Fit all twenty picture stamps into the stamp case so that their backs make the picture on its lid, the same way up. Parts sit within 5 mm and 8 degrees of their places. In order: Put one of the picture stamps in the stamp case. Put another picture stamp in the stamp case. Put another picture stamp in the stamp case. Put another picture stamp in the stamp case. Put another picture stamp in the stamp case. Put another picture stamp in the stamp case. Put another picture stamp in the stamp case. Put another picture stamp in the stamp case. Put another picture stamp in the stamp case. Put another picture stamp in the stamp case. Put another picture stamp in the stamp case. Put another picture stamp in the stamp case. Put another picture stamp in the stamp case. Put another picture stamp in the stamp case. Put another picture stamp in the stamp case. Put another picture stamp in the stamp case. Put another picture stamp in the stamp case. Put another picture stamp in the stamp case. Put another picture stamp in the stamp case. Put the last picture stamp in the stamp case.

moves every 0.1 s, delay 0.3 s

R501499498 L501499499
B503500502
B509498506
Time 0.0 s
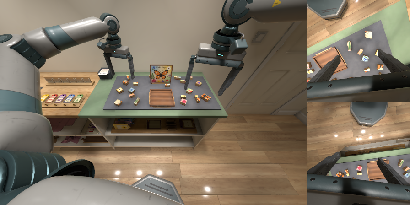C547 R551569338500600500404500529128e619493287 L450588394500600500404500529128e383532342 E517547

L501499499 B518497512
B528495519
B536494525
B543493529
B548493532
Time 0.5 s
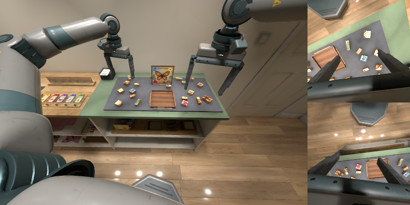C547 R551569338500600500404500529128e620493289 L450588395500600500404500529128e384532344 E517547

B552493535
B554493537
B554493537
B552492536
B549493534
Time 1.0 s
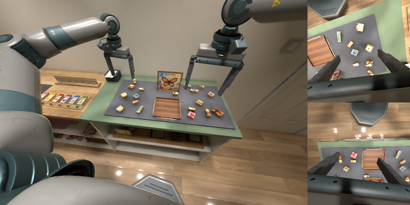C547 R551569338500600500404500529128e619493288 L450588394500600500404500529128e383532342 E517547

B544493530
B538494526
B531495521
B522497516
R500499498 B513498509
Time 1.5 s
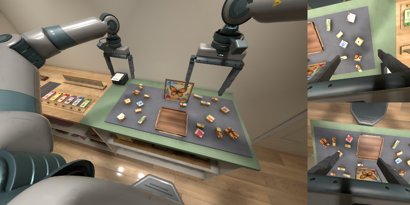C548 R551569337500600499404500529128e619493286 L450588394500600500404500529128e383532341 E517547

hold
L500497497
hold
hold
hold
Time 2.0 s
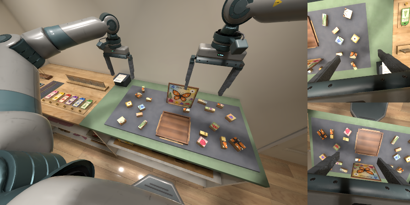C547 R551569337500600500404500529128e619493287 L450588394500600500404500529128e383532341 E517547

hold
hold
hold
hold
E487504
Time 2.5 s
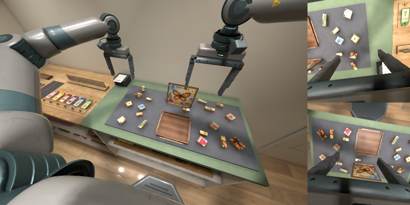C547 R551570338500600499404500529128e619493287 L450588394500600500404500529128e384532342 E517547

E463511
E440518
E433519
E448515
hold
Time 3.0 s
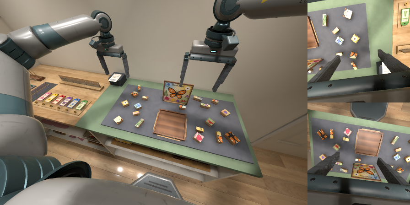C549 R539569344500600500402500518128e612493301 L432587388500600500402500518128e372531329 E510549

L501499499
hold
hold
hold
hold
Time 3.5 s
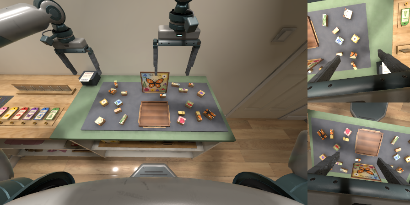C552 R518568350500600500400500500128e598492322 L405586375500600500400500500128e357531305 E500552

R508499504500511500460 L514498495500510500460
R515500510500523500460 L529497492499522501460
R525504519500540500460e510498494 L551500488498538501460
R531509526500552500479e511498493 L567504487497550501468
R533515531501560500500e509499495 L576511487497557502500
R531521532501562500500e506502498 L577516489497560502500
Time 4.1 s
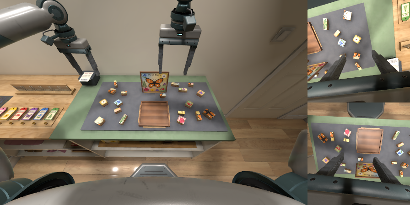C552 R522569353500600499403501523088e601492321 L413586373500600499402500521071e360530309 E500552

R528527533501563500500e502505502 L576520492498560502500
R526531534501563500500e497507506 L575523495498559502500
R523536536500563500500e493509510 L575527498499559502500
R520539537501563500500e493519516 L574529501499558502500
R517543538501563500500e494530521 L572532504500557502500
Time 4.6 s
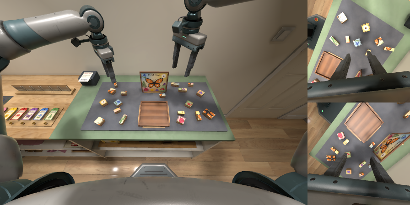C552 R535578367500600499460501592077e603492319 L446593369494600497455500589056e378532325 E500552

R515546538501563500500e495541525 L571534507500556502500
R512550540501563500500e490542526 L569536510501556502500
R509553541501563500500e487547527 L568538512502555502500
R505556542501563499500e480549528 L566539515502554501500
R502559543501563499500e478557528 L564541517503552501500
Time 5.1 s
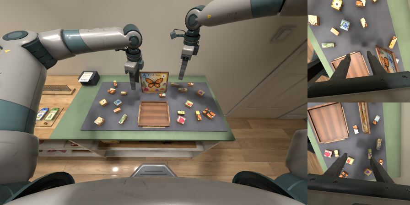C552 R542597384500600499552501585077e600504327 L477608371490599503539501592056e404539339 E500552

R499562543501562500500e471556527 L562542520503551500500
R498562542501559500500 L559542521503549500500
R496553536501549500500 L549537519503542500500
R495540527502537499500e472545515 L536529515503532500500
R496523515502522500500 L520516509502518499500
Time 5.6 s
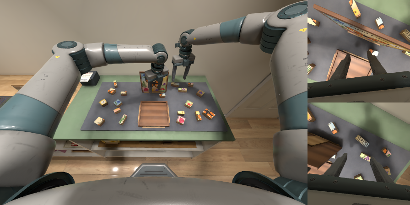C552 R544624403500600499600501508077e590526338 L505626378494599512593501537056e428549345 E500552

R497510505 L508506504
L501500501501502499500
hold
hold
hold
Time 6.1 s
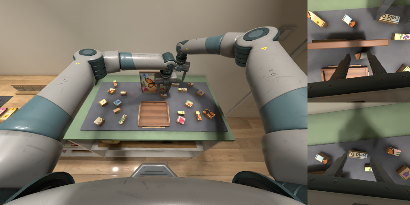C552 R543635411499600500597500474077e584537342 L515634382499599515600500509056e437554345 E500552

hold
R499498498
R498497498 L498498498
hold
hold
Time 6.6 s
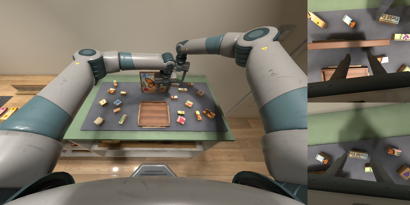C552 R543635411499600500597501474077e584536342 L515634383499599515600500508056e436554345 E500552

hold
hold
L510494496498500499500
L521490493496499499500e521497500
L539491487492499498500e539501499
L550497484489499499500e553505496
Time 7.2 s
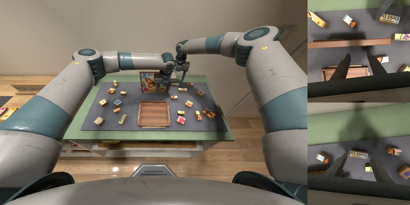C552 R542634411499600500597501474077e584536342 L515633382499599515600500509056e436554345 E500552

L549505484489499499500
L539511487492499499500
L522513493
L508513496
L500513498
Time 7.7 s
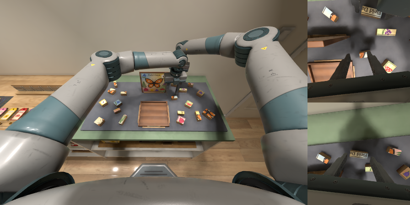C552 R542635411499600500597501474077e584536342 L533634377500600501599500510056e455556343 E500552

L499512499
L499510499
L500507499
L499503499
L499500499500500500460
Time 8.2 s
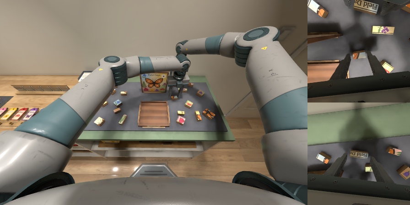C552 R542635411499600500597501474077e584536342 L536640376501600500599499510056e458560343 E500552

L498499499500500500460
L498499499500500500460
L499499499500500500490
L499496499500500500490
L499484499500500500490
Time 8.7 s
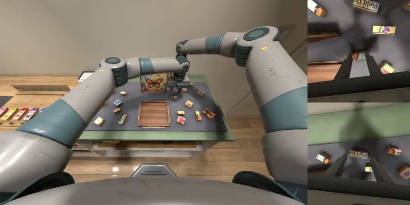C552 R542635411499600500597501474077e584536342 L536641376501600500599499510042e458561342 E500552

L497472498500498500500
L488470494500490500500e485481504
L476476489500479500500
L461483482500465500500
L449486477499454500500
L440489472499446500500
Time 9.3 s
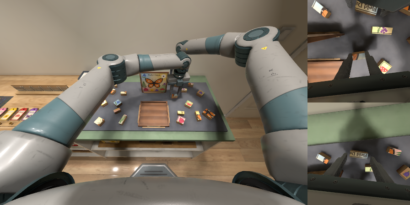C552 R542635411499600500597501474077e584536342 L534633376501600500599499517042e453555344 E500552

L436493470499442500500e433497498
L434498469499440500500
L434503469499440500500
L442506473499447500500
L454509478499458500500
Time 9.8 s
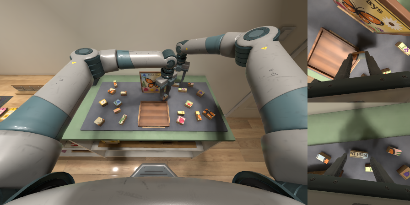C552 R542634411499600500597501474077e584536342 L512628365501600502562498578042e425552344 E500552

L472507486499474501500
L486504492499487501500
hold
hold
hold
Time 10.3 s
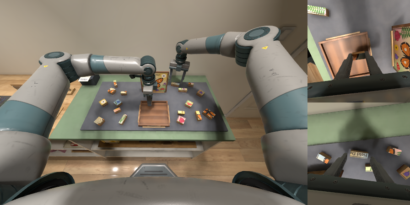C552 R542634411500600500597500474077e585536342 L491630356501600501502498600042e408555340 E500552

R500504499500500499500 L501508499499501500500
R500509499 L502517499499502500500
R500514499 L502522499
R500514499 L501520499
R501511499 L500514499
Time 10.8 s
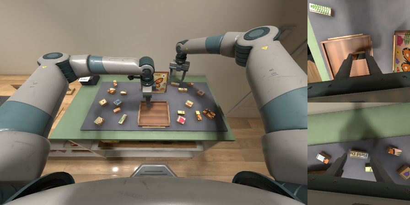C552 R542635411500600500597500474077e584537342 L491632356500600500500500600042e408557340 E500552

R500506499 L500509499
R500502499
R500500499500500500460 L499502499500500500510
R500500499500500500460 L499502499500500500506
R500500499500500500460
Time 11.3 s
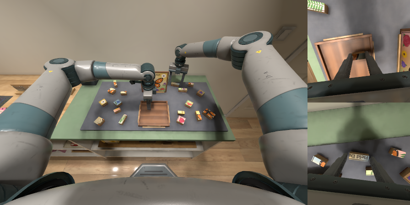C552 R542640411500600500597500474077e583540342 L491639356500600500502500600042e409560340 E500552

R500500499500500500490
R500497499500500500490 L500497499
R500485499500500500490 L500489499
R501473497500499500500 L499481500e499487501
R504471486500491500500 L492480503500501500500
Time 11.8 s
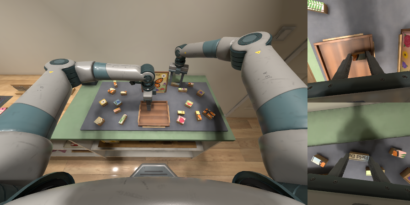C552 R542640411500600500597500474064e583540343 L491639356500600500502500600048e408561340 E500552

R508479471500480500500 L483485507500503500500
R512488451500464500500 L471490513500505500500
R514491437500450500500 L462492518500507500508
R512491431499441500500 L455493522500508500500
R507491432499437500500e541488479 L453494523500509500500
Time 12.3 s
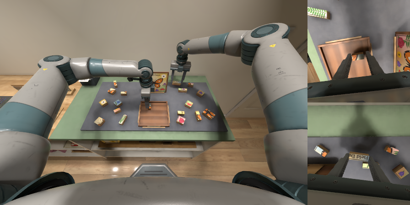C552 R545632403501600500600499495064e592532339 L486634358500600500505500600048e404557339 E500552

R500493438498437500500e528491484 L452495523500509500500
R493494445499437500500 L452496523500509500500
R486495453499436499500 L452497523500508500500e473494486
R480496459499436499500 L453497523500508501500
R473498466499436499500 L453498523501508501500
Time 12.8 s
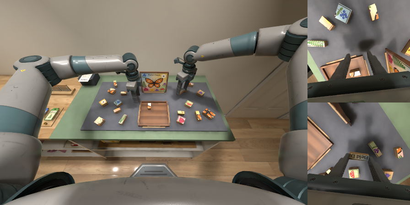C552 R547629376500600501565499576064e610525330 L466631369500600500517500598056e389554333 E500552

R467499472499437500500 L453500523501509501500
R460500480499437500500e474504514 L452501523501509500500
R454500486499437500500e466504517 L453502523500509500500
R447501494500437500500e457506520 L453502523500508500500
R441502500500437500500e450512522 L453503523500508500500
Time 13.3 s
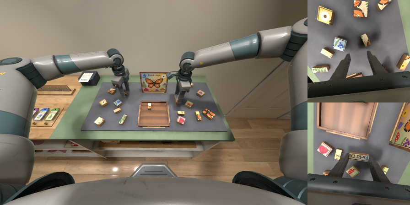C552 R535629362500600501474499597064e607526332 L446632379500600500530500595056e379553327 E500552

R434504507500437501500e441515523 L453504522501508500500
R431505511500439501500 L455505521501508500500
R439505513500449501500 L461505518501507501500
R453504512501462501500 L471504514501505501500
R473503508501478501500 L484502508501503501500
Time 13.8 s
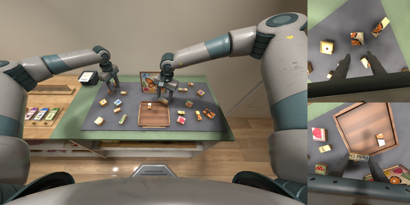C552 R509630362500600500406500535064e585529341 L425633389501600500542500591056e373554323 E500552

R489501503 L494500503
hold
hold
R501499499500500500500
hold
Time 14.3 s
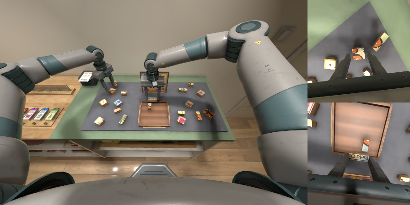C552 R497631366499600500400499501064e574533344 L418635394500600500546500589056e372555322 E500552

hold
hold
R502499499
R503499499 L503498498
hold
hold
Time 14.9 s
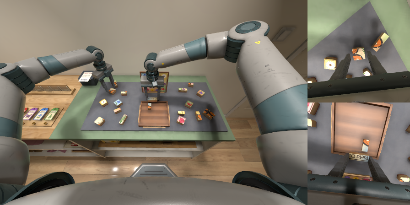C552 R497631366499600500400499501064e574533344 L418635394500600500546500589056e372555322 E500552

hold
hold
R500506499 L501502499
R500513498 L501506499
R500515496 L501509499499500500500
R501511495 L500509500
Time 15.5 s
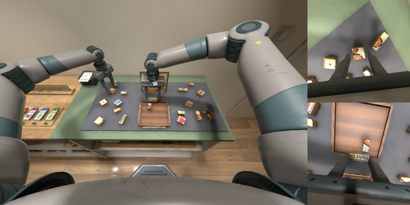C552 R497631366499600500400499501064e574533344 L418635393500600500546500589056e373555322 E500552

R501510496500500500500 L500508500
R501511497 L500508499e504502503
R501510499 L501507499
R501507500 L501505499
hold
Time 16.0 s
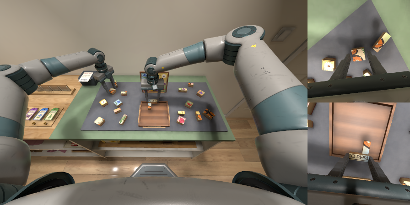C552 R497637365500600500400500501064e573537344 L418639394500600499546501589056e373557322 E500552

R501501500500500500510 L501500499501500500460
R501501500500500500506 L501499499500500500460
L501499499500500500460
L501499499500500500490
R501497499 L501497499501500500490
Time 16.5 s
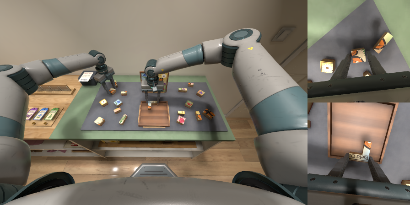C552 R497640365500600499400500501074e573539344 L418641394500600500546500589043e373557323 E500552

R501489499 L501485499501501500490
R503481499e500487499 L502472498500499500500
R514480501501501500500 L510470493500492500500
R528485503500503500500 L521478485499483500500
R547490508500505500500 L536487475500472500500
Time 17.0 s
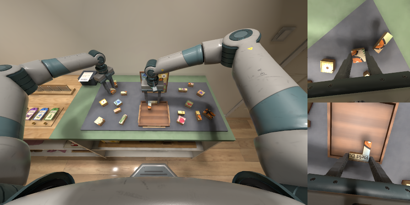C552 R497638365500600499400500501070e573536344 L418638393500600500547500588042e373555322 E500552

R561491513500507500486 L548489468500463500500
R569493518500508500500 L554490462500457500500
R571493521500509500500e551498483 L556491460499454500500e514497510
R569495525500509500500e546501483 L556493460499453500500
R568496530500509500500e539502484 L556495460499453499500
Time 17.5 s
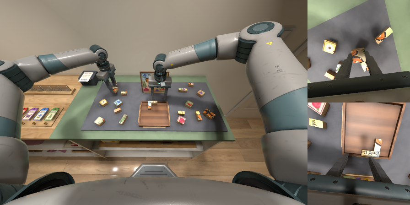C552 R514633369500600500400500507057e590533340 L431631385500600501513499599042e373552323 E500552

R566498535500509499500 L557496460499453499500
R565500539500509499500 L558497459499452499500
R563501543500509499500 L559499459499452500500
R561503547500509500500 L559501458500451500500
R557504551501509500500 L559504458500451500500e541508521
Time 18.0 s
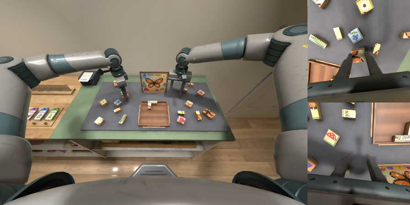C552 R543631382499600500402500521056e608533333 L454628368500600500446500584042e381552329 E500552

R554506553501509499500 L558505458500451499500
R545506549501508499500 L550506464500457499500
R534506541501507499500 L540506471499466499500
R520504526 L525504481499478499500
R509502513 L512502490
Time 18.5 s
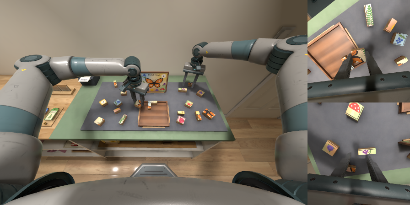C552 R568633403499600499406500534056e608541333 L480630350500600501404499526042e398556337 E500552

R501500503
hold
L499499499
hold
hold
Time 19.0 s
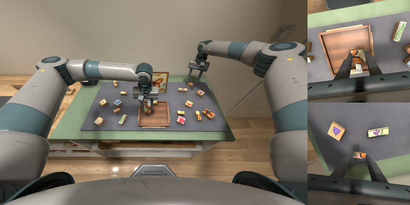C552 R576635412500600500408500538056e605544335 L489631344500600500400500501042e404558339 E500552

R499498499 L499499499
R497498499 L498499499
hold
L498500499
hold
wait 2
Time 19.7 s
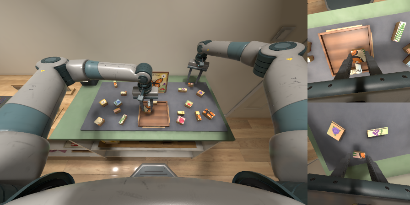C552 R575635412500600500408500538056e604544335 L488631344500600500400500501042e404558339 E500552

R500502499 L499506499501499500500
R500505499 L499512500
R500508499500501500500 L499514501
R499509499 L499511502500499500500
R499509499 L499510502
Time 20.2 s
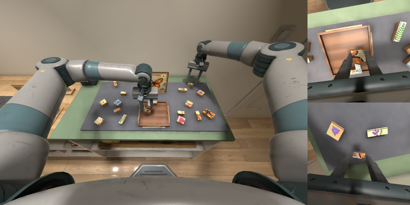C552 R575636412500600500408500538056e604545335 L488633344500600500400500501042e404560339 E500552

R499508498 L500511501
R500507498 L500510499
R500505498 L500506499
R500503499 L499503499
R499500499500500500460 L499500499500500500510
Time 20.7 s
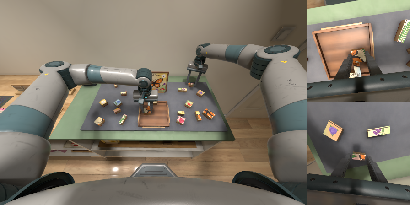C552 R575640412500600500408500539056e604547335 L488639345500600500400500500042e404563338 E500552

R499499499500500500460 L499500499500500500506
R499498499500500500460
R500498499501500500490
R500496499501500500490 L500497499
R500484499500500500490e497491501 L500489499e501501500
